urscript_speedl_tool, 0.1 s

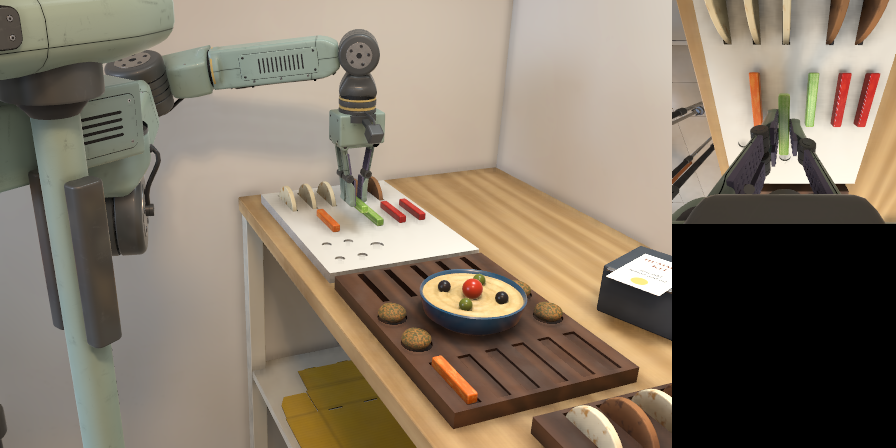R 41 437 1216, 0 100 0, 93 0 37, 13. Base. Camera 517, 1 38 93, 100 -2 0

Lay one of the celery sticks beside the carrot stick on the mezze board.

speedl(in_tool([-0.221, -0.016, -0.055, 0.00, 0.00, 0.00]), a=5)
rq_move(230)
set_base([0.000, 0.000, 0.00])
